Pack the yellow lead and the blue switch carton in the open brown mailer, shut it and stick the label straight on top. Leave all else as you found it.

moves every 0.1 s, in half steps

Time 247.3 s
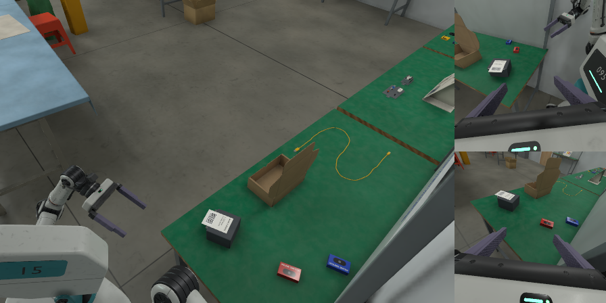C545 R535744320515556582599495486128e480671313 L428740397580550467471484406128e330767423

hold
B500500502
B501500506
B502500513
B502500520
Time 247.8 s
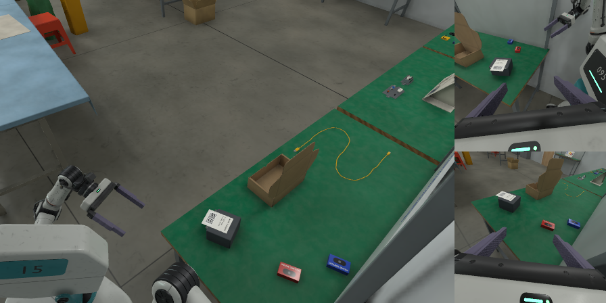C545 R535744324513556582599495488128e480671315 L426740399581550469474484405128e328767422

B503500526
B504500531
R501500502 B504500537
L498500501 B505500543
B506500549
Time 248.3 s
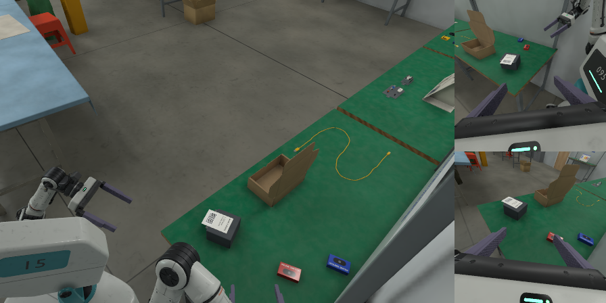C545 R533744346501556583600495502128e480672328 L414739404585550481487484402128e316767414

R499500502 B507501554
B507501559
B507500563
B507500567
B508501571
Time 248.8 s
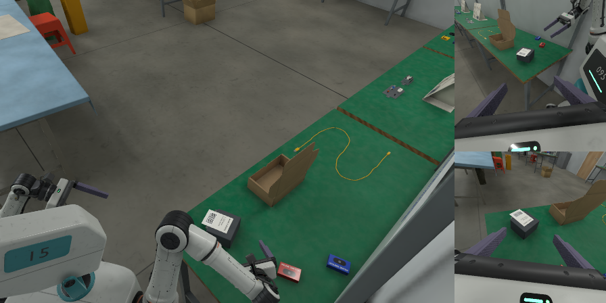C545 R522744381481556581596495526128e475672350 L393740409587550501511484402128e296767396

B509501574
B509501577
L500500500 B509500579
R500500500 B510500581
B510501582
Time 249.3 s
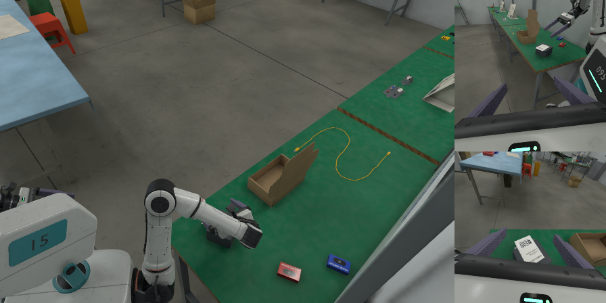C545 R501744416460556572586495551128e462672376 L369740408583550525537484409128e277767367

B510501583
B510501583
B509501583
B509501582
B510500581
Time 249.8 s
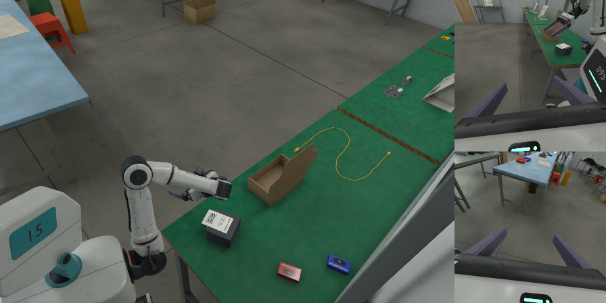C545 R460744451437556554563495578128e440672398 L339740398570550552566484427128e268767331

B510500580
B509501578
B508501575
B508501572
B508500568
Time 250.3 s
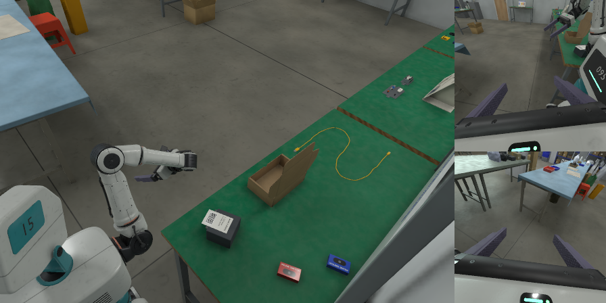C545 R419744468424556534538495593128e415672411 L318740382552550570585484449128e270767296

B508500564
B507500560
B507501556
B506501551
B505500545
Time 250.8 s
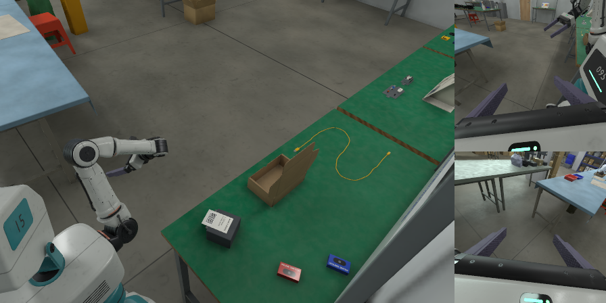C545 R386744472419556517517495598128e393672416 L306740366535550579594484469128e278767271

R502500499 B504500539
B504500534
L501500502 B504500528
B503500522
R502500501 B502500515
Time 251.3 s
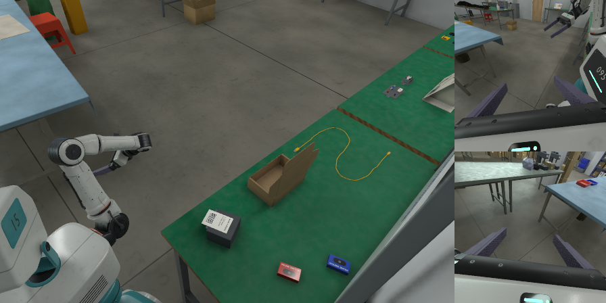C545 R369745472418556508506495600128e381672417 L302740358526550583596484479128e284767259

B501500509
hold
B503500497
R502500499 B507500492
B512500487
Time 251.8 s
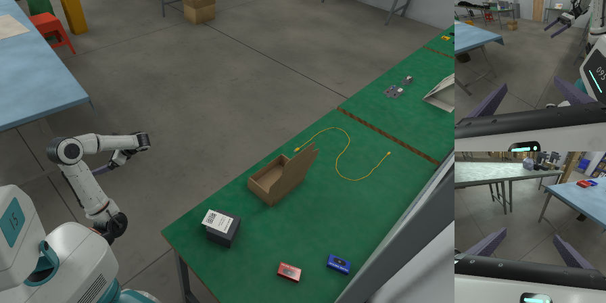C545 R369744473417556508506495600128e380671418 L300740359527550583596484479128e283767259

B516500482
B521499478
R501500502 B525499473
B529499469
L501500502 B533499464
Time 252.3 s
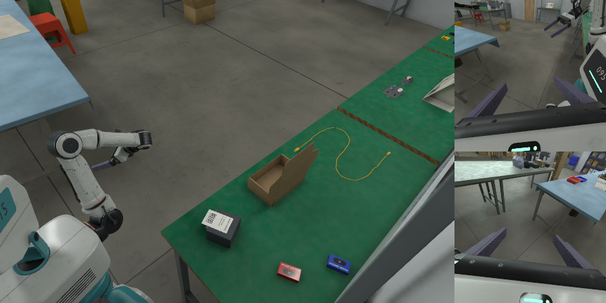C545 R371744481419556516516495599128e377671424 L292740375535550579594484469128e266767276

B537499460
B541499456
B545498452
B548497448
B551497444
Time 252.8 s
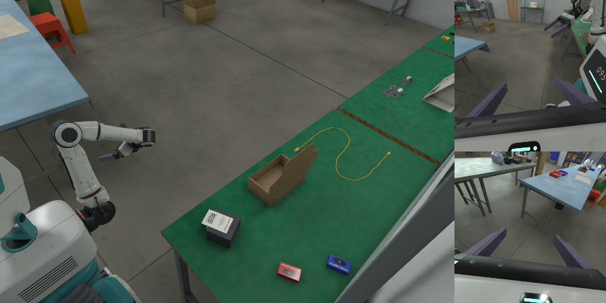C545 R377744495423556531534495594128e373671438 L280740406549550572586484452128e238767311

R502500499 B554497440
B557497437
B560497435
L501500502 B563496433
B565496430
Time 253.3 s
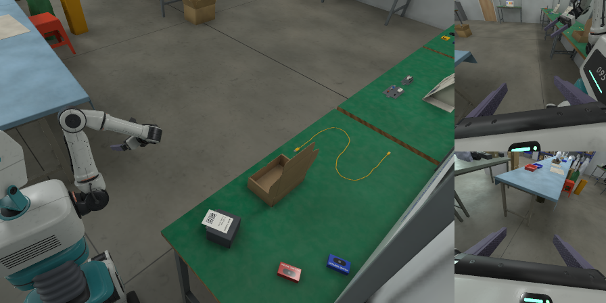C545 R390744511433556549556495582128e371671456 L273740449565550557572484432128e209767367

R501502502 B567495427
B569495425
B570495424
B571495422
B572495421
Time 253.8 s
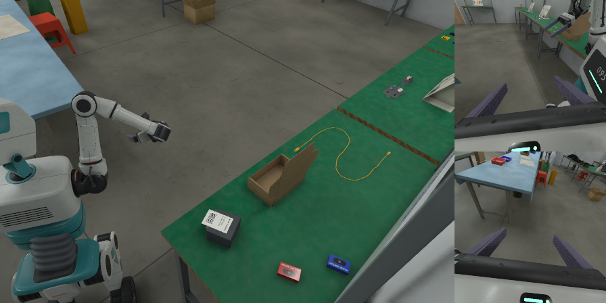C545 R409744526451556567578495562128e376671479 L280740501579550536549483414128e195767440

B573495421
B573495420
B574494420
L502500499 B574494420
B573495420
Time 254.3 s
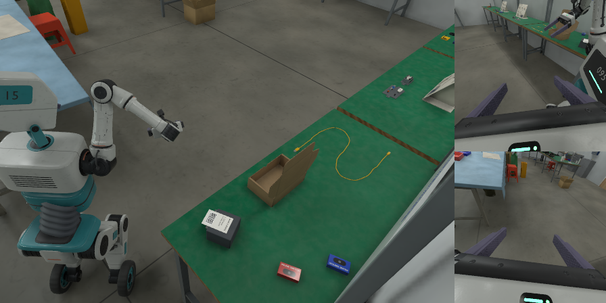C545 R434744535473556579593495536128e387671500 L302740551586550510520483404128e203767518

B572495421
B572495422
B571495423
B569495425
B567495427
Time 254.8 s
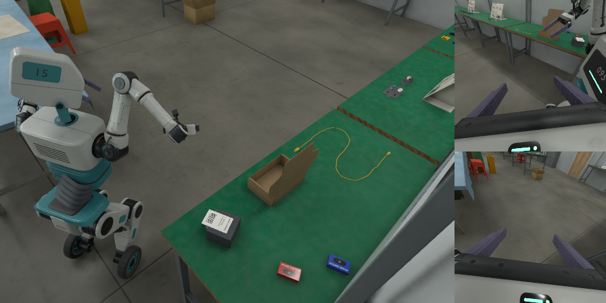C545 R458744536498556583600495507128e404671517 L337740590585550484491483402128e233767589

B565496429
B563496431
B561496434
B559497436
B556497439
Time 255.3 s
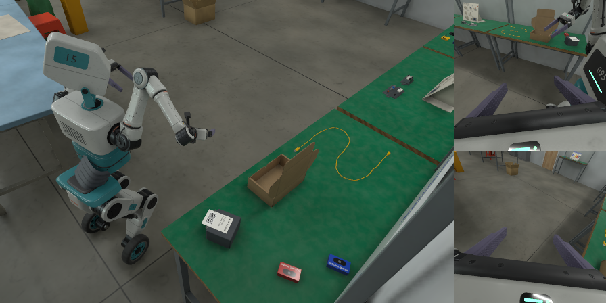C545 R479744531519556581598495481128e422671526 L376740614578550463466483407128e276767640

B552497443
B549498447
B545498451
L498500501 B542498454
B538498458
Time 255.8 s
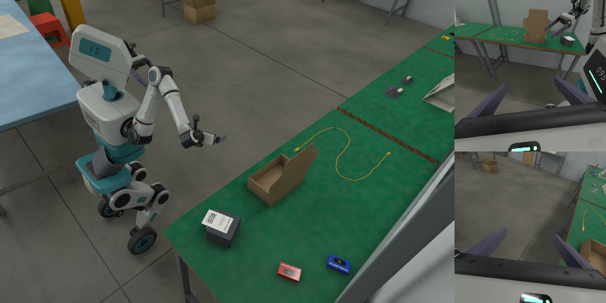C545 R494744523534556576592495462128e437671530 L408740625570550448449483416128e317767671

R500500500 B535499462
B531500467
B526500472
B522499476
R500500500 B518499481
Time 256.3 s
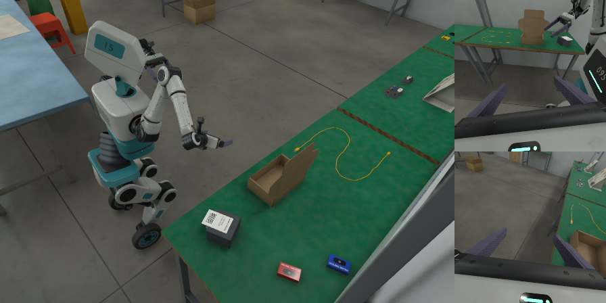C545 R501744518542556571588495452128e447671531 L428740628563550441440484422128e344767686

B513500486
R499500502 L498500501 B508500490
B504500495
B503500496
B507500491
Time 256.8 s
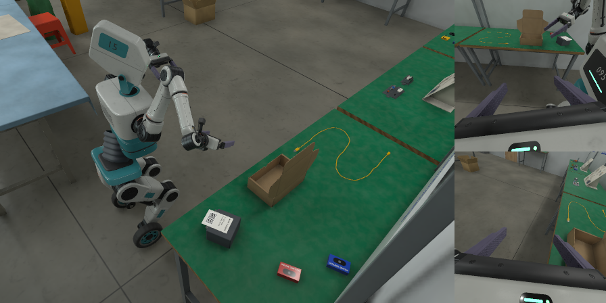C545 R503744517545556570586495449128e449671532 L433740629562550439437484424128e352767689

L501500502 B515500482
B523500473
R502500499 B530499464
L502500499 B536498456
R501502498 B542498449
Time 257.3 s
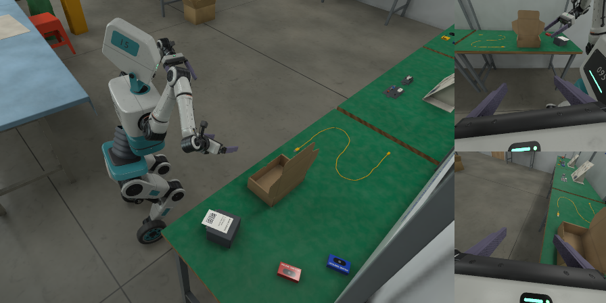C545 R508744509552556564580495440128e457671530 L451740629554550432429484431128e378767698

B547498442
B552497436
B556496431
L501500498 B559496427
B561496424
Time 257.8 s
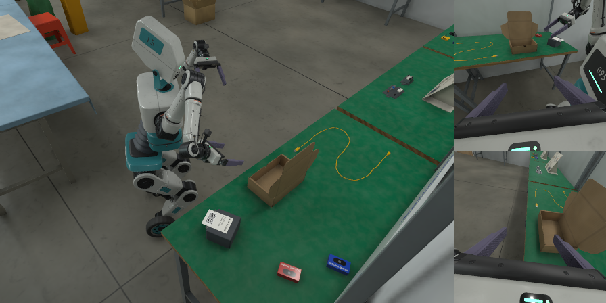C545 R518744489568556547560495420128e472671524 L496740619533550420413484454128e438767706

B563496421
R499500498 B564495420
B565495420
B564495421
B562495423
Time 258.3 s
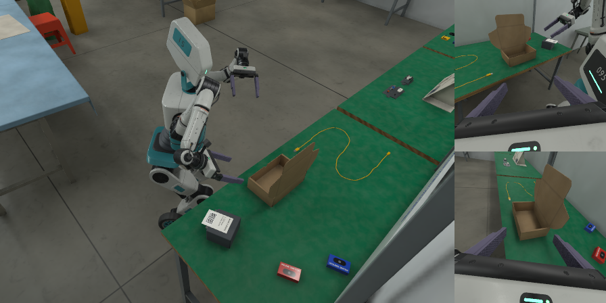C545 R521744464579556525533495406128e488671511 L540740595507550414403483482128e511767695

B560496426
B557496429
B553497434
B548497440
R501500502 B543498447
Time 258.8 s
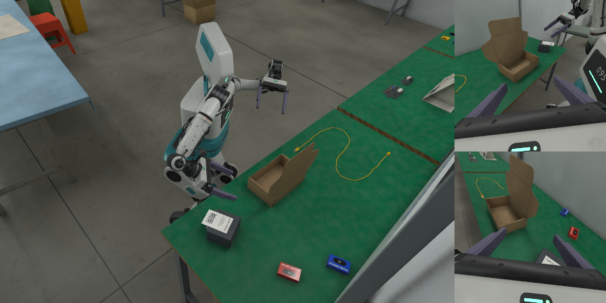C545 R517744443583556504508495400128e498671497 L569740565485550415402483508128e569767668

B537499454
B531499461
L499500502 B525499469
R500500500 B518500478
B510500488
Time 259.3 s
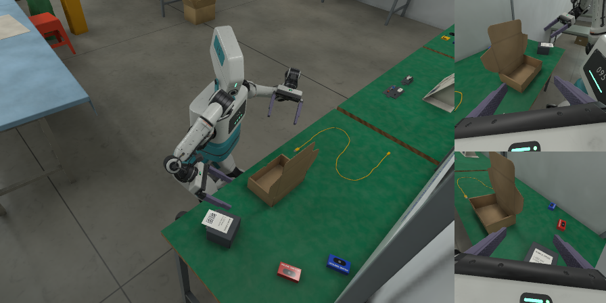C545 R514745434583556494496495400128e502671489 L581740549475550417403483520128e596767649

R501498502
hold
L501500502
hold
hold
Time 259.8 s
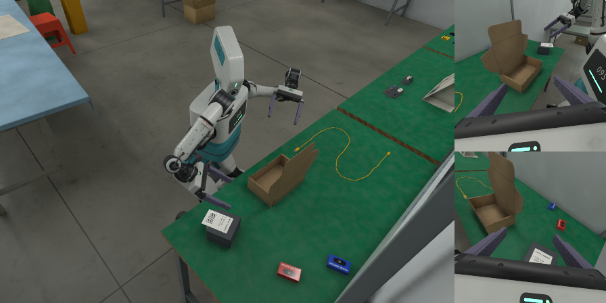C545 R514744434583556493496495400128e502671489 L581740549475550417403484520128e596767648

L524502481505484503494
L549504461508468506485
L568504446510456507500
L581506440515448508476
L589510440515444510500
